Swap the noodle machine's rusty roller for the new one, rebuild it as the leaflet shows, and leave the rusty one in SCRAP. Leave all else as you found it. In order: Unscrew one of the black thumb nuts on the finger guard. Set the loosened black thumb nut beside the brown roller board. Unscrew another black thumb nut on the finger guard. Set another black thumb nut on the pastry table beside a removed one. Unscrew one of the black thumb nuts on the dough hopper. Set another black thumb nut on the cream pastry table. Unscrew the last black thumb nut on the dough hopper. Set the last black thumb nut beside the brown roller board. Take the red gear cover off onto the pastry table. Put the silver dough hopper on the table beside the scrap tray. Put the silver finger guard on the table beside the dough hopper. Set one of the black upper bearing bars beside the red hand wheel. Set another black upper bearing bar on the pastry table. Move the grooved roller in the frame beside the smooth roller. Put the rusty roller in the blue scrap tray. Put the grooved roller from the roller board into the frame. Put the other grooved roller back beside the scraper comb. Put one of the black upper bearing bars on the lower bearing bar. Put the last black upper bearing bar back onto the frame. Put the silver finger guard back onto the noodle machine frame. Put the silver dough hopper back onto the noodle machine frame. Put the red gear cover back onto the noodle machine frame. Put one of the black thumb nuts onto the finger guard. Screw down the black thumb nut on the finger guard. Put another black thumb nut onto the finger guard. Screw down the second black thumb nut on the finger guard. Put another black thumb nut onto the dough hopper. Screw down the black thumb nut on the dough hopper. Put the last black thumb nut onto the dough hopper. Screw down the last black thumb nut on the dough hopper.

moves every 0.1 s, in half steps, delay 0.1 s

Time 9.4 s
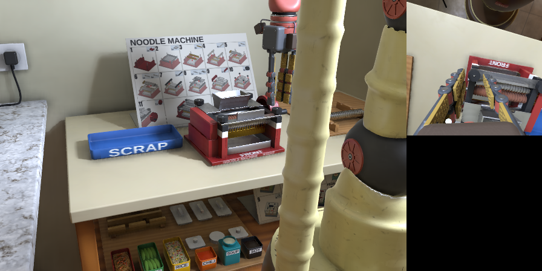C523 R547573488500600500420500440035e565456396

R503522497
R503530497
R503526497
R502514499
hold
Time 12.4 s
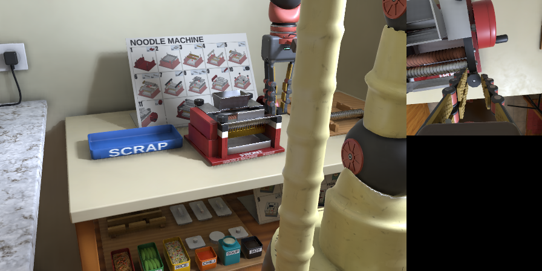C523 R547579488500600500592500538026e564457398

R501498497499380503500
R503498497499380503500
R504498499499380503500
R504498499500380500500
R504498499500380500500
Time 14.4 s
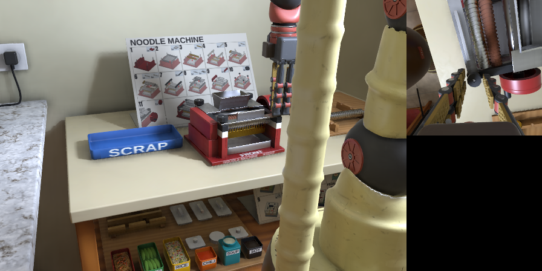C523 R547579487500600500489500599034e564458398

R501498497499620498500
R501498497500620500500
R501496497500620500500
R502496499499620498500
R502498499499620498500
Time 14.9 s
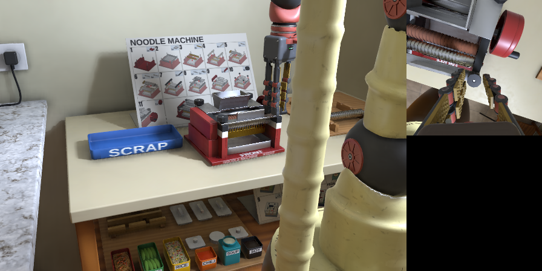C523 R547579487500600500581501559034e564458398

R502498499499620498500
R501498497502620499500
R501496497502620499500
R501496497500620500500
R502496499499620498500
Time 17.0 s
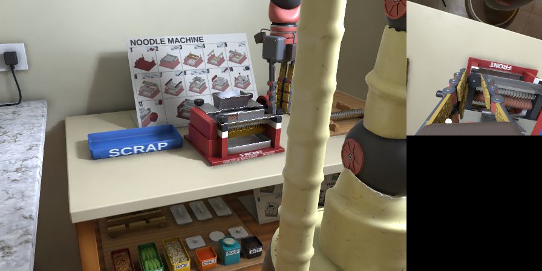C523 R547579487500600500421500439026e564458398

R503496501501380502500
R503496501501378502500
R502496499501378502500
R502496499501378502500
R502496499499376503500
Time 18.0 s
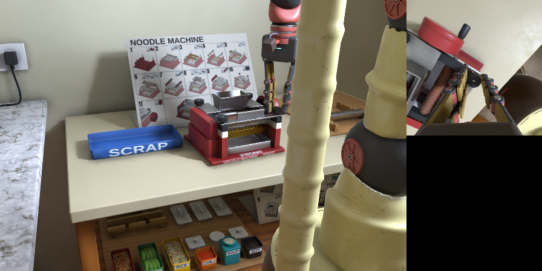C523 R547579488501600500590500457026e564458398

R501496497499380503500
R501496497499380503500
R501496497499380503500
R501496497499380503500
R501496497499380503500
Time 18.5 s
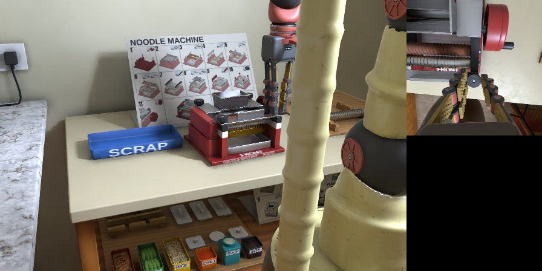C523 R547579488501600500583500556026e564458398

R503496497499380503500
R503496497499380503500
R503496497499380503500
R503496497498380501500
R504496499500380500500
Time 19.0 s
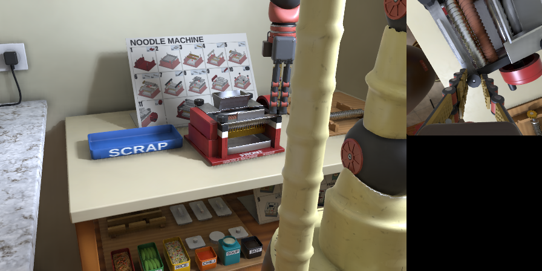C523 R547579488500600500494500600026e564458398

R504496499500378500500
R504496499500378500514
R504496499501380502508
R504496499501388502500
R504496499500426500500
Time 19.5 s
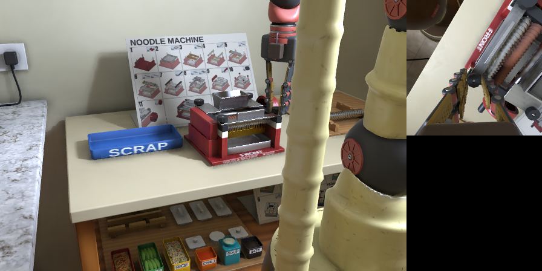C523 R547579487500600500411500545026e564458398

R502498499500476500500
R502498499500540500500
R502498499500590500500
R502496499500616500500
R501496497499620498500
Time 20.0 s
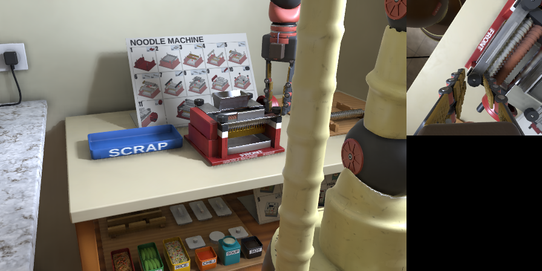C523 R547579488500600500426500567034e564458398

R501496497499620498500
R501498497499620498500
R502498499500620500500
R502498499500620500500
R502496499501620497500
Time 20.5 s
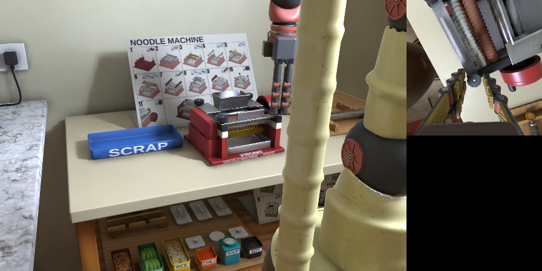C523 R547579488500600500521500598034e564458398

R501496497499620498500
R501496497499620498500
R502498499500620500500
R502498499499620498500
R501498497499620498500
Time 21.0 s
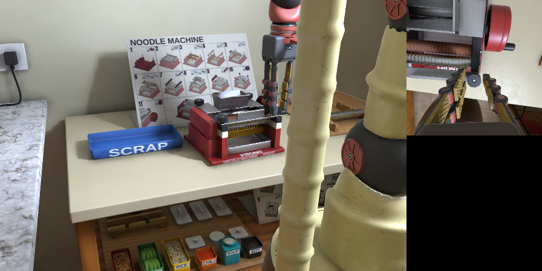C523 R547579488500600500591500542034e564458398

R501496497499620498500
R501496497502620499500
R502496499502620499500
R504498499500620500500
R502498499500620500500
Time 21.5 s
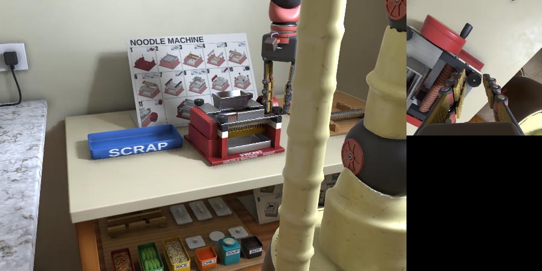C523 R547578487500600500575500434034e564458398

R501498497499620498500
R501496497499620498500
R501496497500620500500
R502498499502620499500
R502498499501620497487
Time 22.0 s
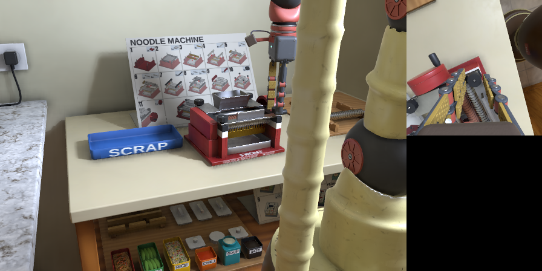C523 R547578488500600500482500402034e564458398

R501498497499620498500
R501496497500612500500
R501496497500574500500
hold
R502498499
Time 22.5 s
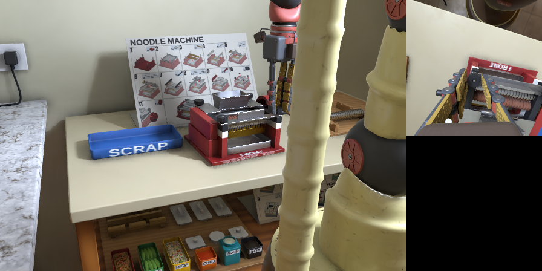C523 R547579487500600500420500440026e564458398

hold
hold
Re499488509
hold
hold
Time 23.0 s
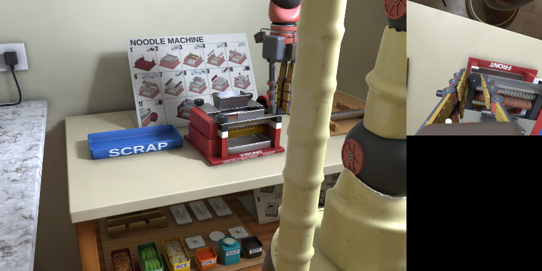C523 R547579487500600500420500440026e564458398

hold
R503498501500454500500
R503498501501408502500
R503498501501382502500
R503498501501380502500
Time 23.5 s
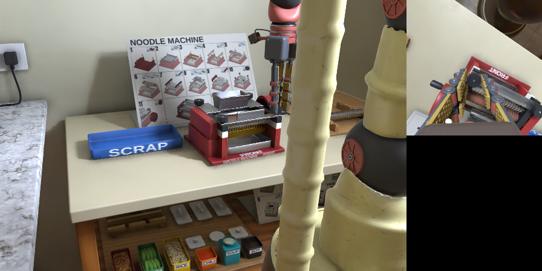C523 R547579487500600500458500409026e564457399

R503498501501378502500
R502498499501378502500
R502498499501378502500
R502498499499378503500
R502498499499378503500
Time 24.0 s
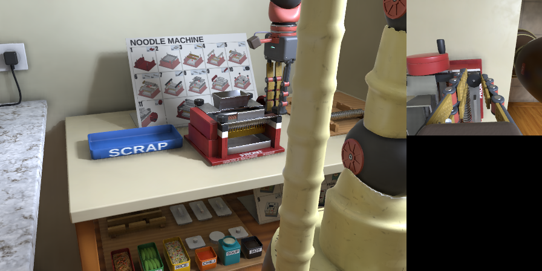C523 R547578487500600500557500418026e564457398

R502498499499380503500
R502498499501380502500
R501498497501380502500
R501496497501380502500
R501496497499380503500
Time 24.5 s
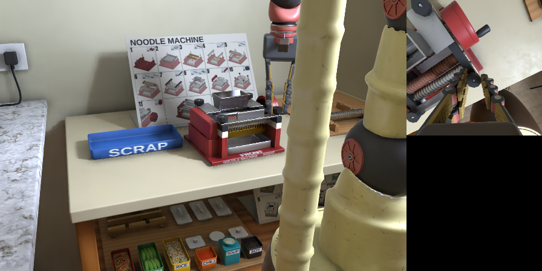C523 R547578488500600500600500498026e564457398

R501496497499380503500
R501496497499380503500
R501496497499380503500
R501496497499380503500
R503496497499380503500
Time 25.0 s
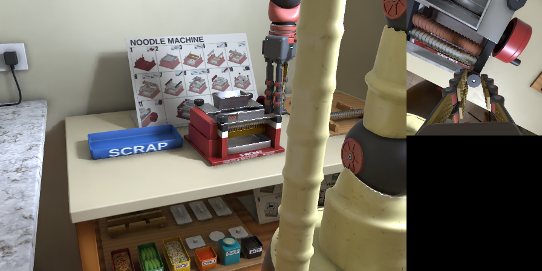C523 R547578488500600500553500585026e564457398

R503496497499380503500
R503496497498380501500
R503496497500380500500
R504496499500380500500
R504496499500380500514
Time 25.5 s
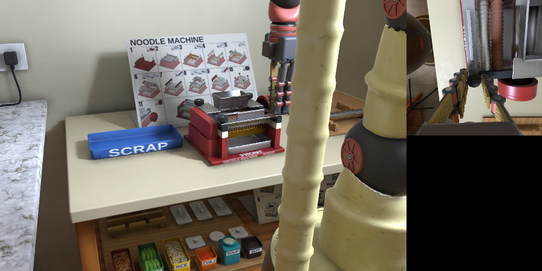C523 R547578487500600500454500589026e564457398

R504496499501380502508
R504496499501386502500
R504496499500426500500
R504498499500476500500
R502498499500540500500
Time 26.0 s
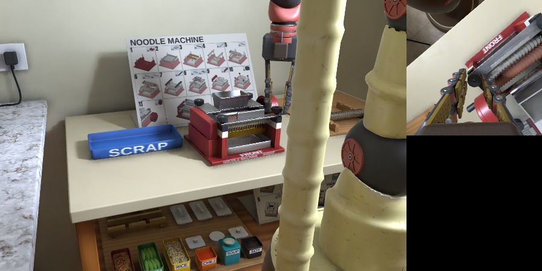C523 R547578487501600500403501525033e564457398

R502498499500588500500
R502496499500616500500
R501496497499620498500
R501496497499620498500
R502498499499620498500
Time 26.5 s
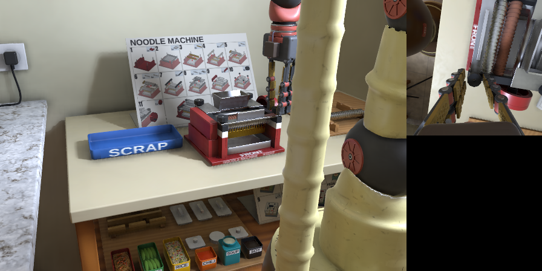C523 R547578487500600500450501587034e564458398

R502498499502620499500
R501498497501620497500
R501498497499620498500
R501498497500620500500
R502498499500620500500
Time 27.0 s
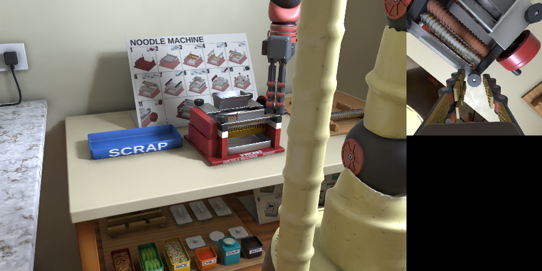C523 R547578488500600500558500581034e564458398

R501496497500620500500
R502496499499620498500
R502496499499620498500
R502498499499620498500
R501498497500620500500
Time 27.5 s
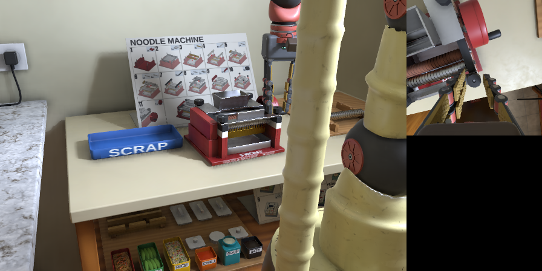C523 R547578488500600500600500501034e564458398

R503498497502620499500
R503496497502620499500
R501496497499620498500
R500496500500620500500
R500498500500620500500
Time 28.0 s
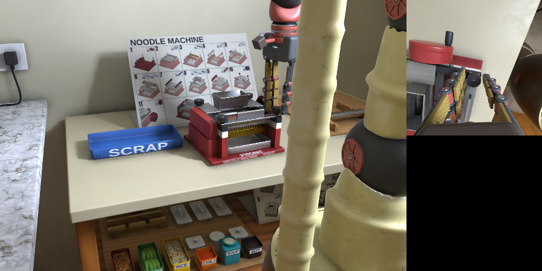C523 R547578488500600500543500410034e564458398

R501498497500620500500
R503498497499620498500
R504496499499620498487
R502496499499620498500
R501498497502612499500
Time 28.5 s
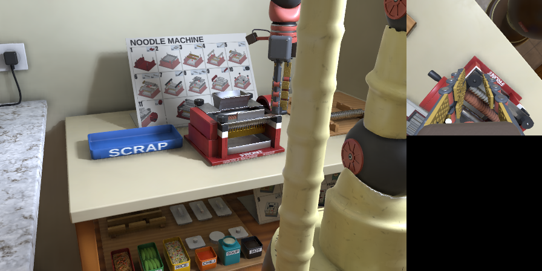C523 R547578488500600500444500417033e564458398

R501498497502574499500
hold
hold
R503496501500500500500
hold
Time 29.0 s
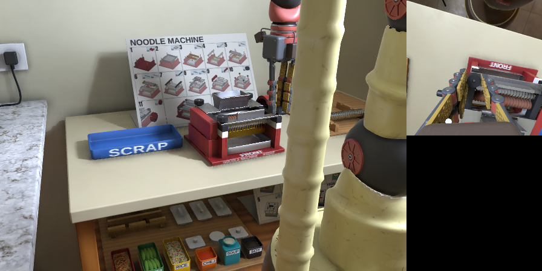C523 R547578487500600500420500440026e564458398

hold
hold
R503496501500452500500
R503496501501406502500
R503496501501380502500
R502496499501378502500
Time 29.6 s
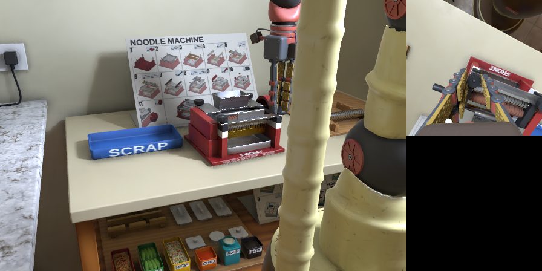C523 R547578487500600500449500414026e564458398

R502496499501378502500
R502496499501378502500
R502496499499378503500
R502496499499380503500
R502496499499380503500
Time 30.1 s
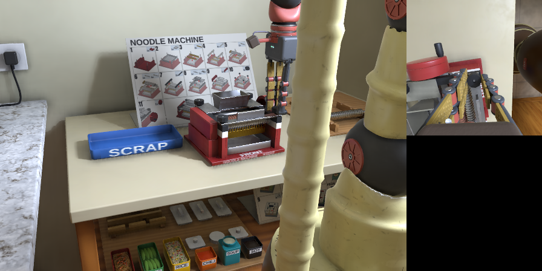C523 R547578487500600500539500408026e564458398

R502496499501380502500
R501496497501380502500
R501496497501380502500
R501496497501380502500
R501496497499380503500
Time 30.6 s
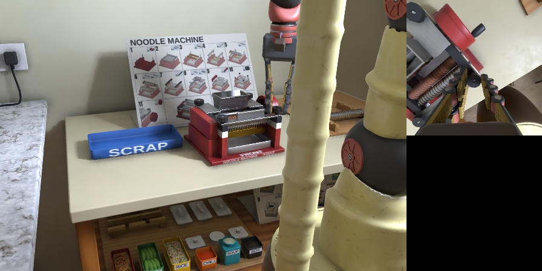C523 R547578488500600500600500498026e564458398

R501496497499380503500
R501496497499380503500
R501496497499380503500
R503496497499380503500
R503496497498380501500
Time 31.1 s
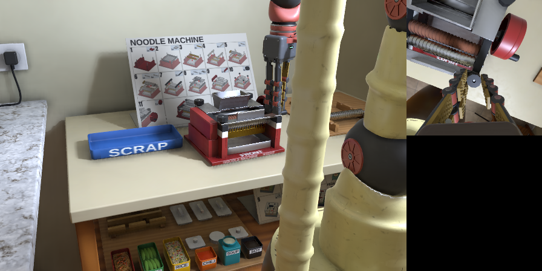C523 R547578488500600500561500579026e564458398

R503496497500380500500
R503496497500380500500
R504496499498380501500
R504496499498380501500
R504496499501378502515
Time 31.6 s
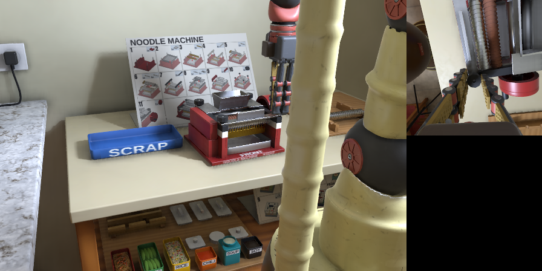C523 R547578487500600500463500593026e564458398

R504496499501378502508
R504496499500388500500
R504496499500426500500
R504496499500476500500
R504496499500540500500
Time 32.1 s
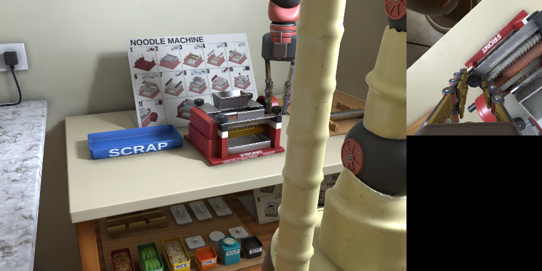C523 R547578487500600500403500526027e564458398

R502498499500590500500
R500498500500616500500
R502498499499620498500
R502496499499620498500
R501496497501620497500
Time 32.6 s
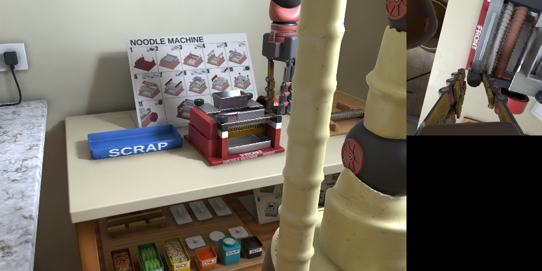C523 R547578487500600500442500581034e564458398

R501496497501620497500
R501498497499620498500
R502498499500620500500
R502498499500620500500
R502496499500620500500
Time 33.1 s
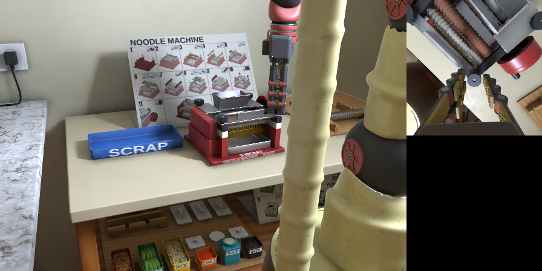C523 R547578487500600500540500591034e564458398

R501496497499620498500
R501498497499620498500
R501498497499620498500
R502498499500620500500
R502496499502620499500
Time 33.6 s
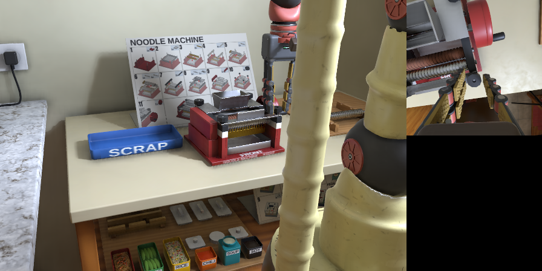C523 R547578487500600500599500511034e564458398

R502496499502620499500
R501496497499620498500
R501498497500620500500
R502498499500620500500
R501498497500620500500
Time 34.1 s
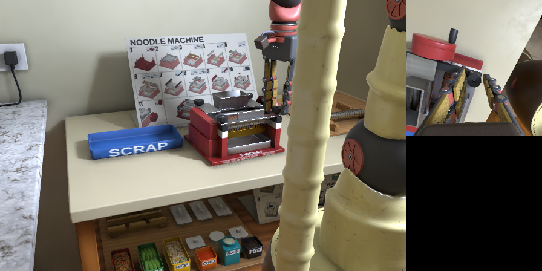C523 R547578488500600500560500420034e564458398

R501496497499620498500
R501498497499620498500
R502496499499620498487
R502498499500620500500
R502496499502612499500
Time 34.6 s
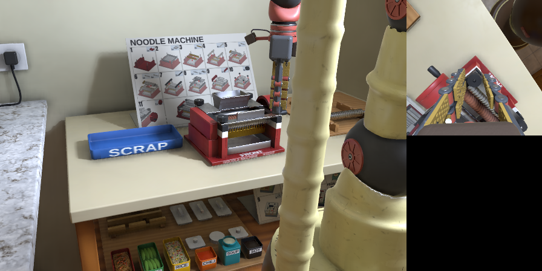C523 R547578487500600500462500408034e564458398

R501498497502574499500
hold
R501498497e496490516
Re498490513
hold
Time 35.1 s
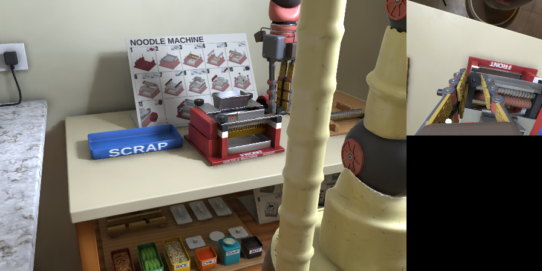C523 R547578487500600500420500440026e564457398

R504498499500500500500
hold
hold
R504498499500454500500
R504498499500408500500
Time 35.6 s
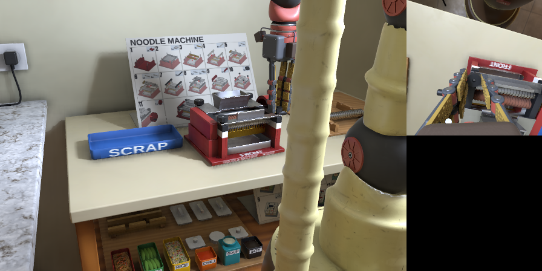C523 R547578487500600500426500433026e564456398

R502498499500380500500
R502498499501378502500
R502498499501378502500
R502498499501380502500
R502498499499380503500
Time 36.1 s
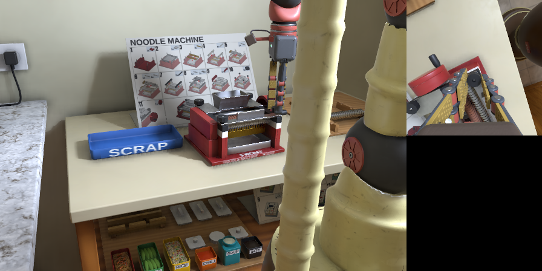C523 R547578487500600500509500400026e564457398

R502498499499380503500
R502498499501380502500
R502498499501380502500
R502498499501380502500
R502498499501380502500
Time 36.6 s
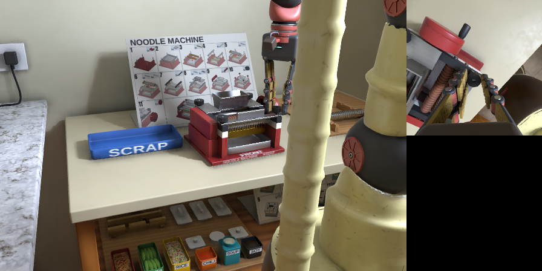C523 R547578487500600500591500457026e564457398

R502498499501380502500
R502496499501380502500
R502498499501380502500
R502498499501380502500
R502496499501380502500
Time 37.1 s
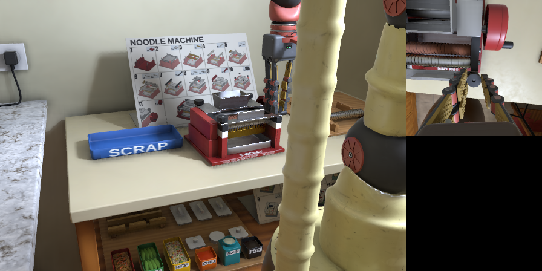C523 R547578487500600500576500565026e564457399

R501496497501380502500
R501496497499380503500
R501496497499380503500
R501496497499380503500
R501496497501380502500
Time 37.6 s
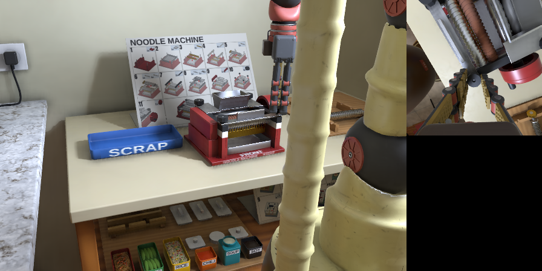C523 R547578488500600500494500600026e564457398

R503494497500380500500
R504494499500380500500
R502494499501380502500
R502496499501386502500
R502496499500426500500
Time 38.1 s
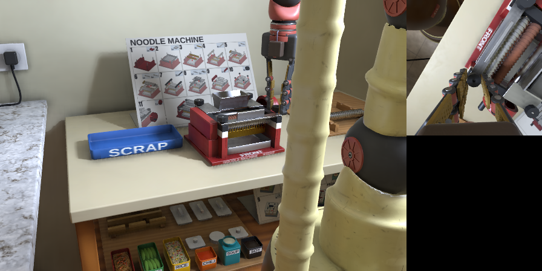C523 R547577488500600500411500545026e564457398

R501496497500468500500
hold
hold
hold
hold
hold
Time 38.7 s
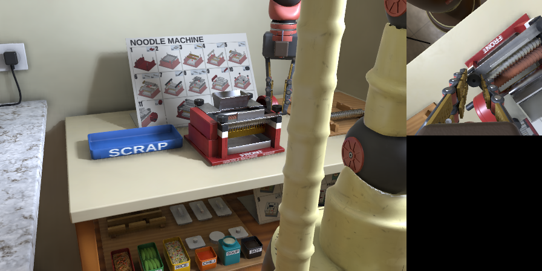C523 R547577487500600500403500523026e564457398

R504494499
hold
hold
R503496497
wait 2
R504478499
R508462500500504500500
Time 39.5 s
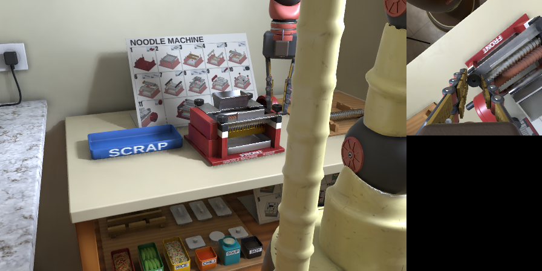C523 R547577487500600500403500523026e565457397

R526460504500518500500
R547480509500538500500
R559504515498568501500
R562520518499594498500
R562530518499610498500
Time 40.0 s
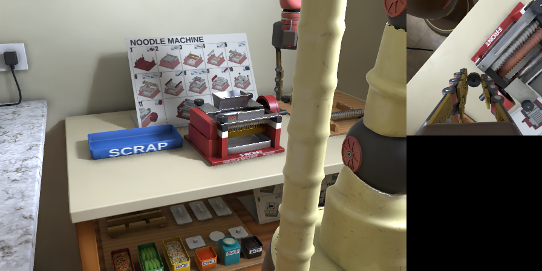C523 R555572489499600500412500547026e566456396

R559534515501612496500
R556536512501612497500
R554536513501612497500
R554538513499614498500
R552542513499614498500
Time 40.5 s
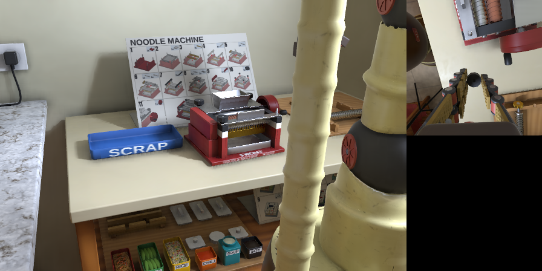C523 R571582494499600500498500600026e569459405

R550544514499612498500
R550544512501612497500
R552548511501608496500
R550554512499600498500
R538552509499570498500
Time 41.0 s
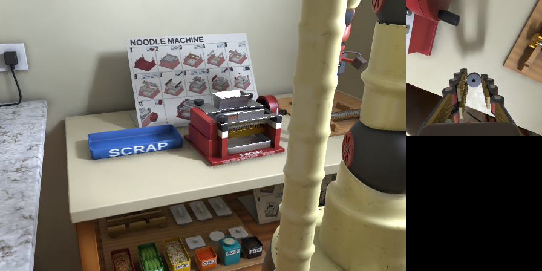C523 R584594497500600499581501559026e573463416

R526544504501538497500
R513524500501514497500
hold
R497496499
hold
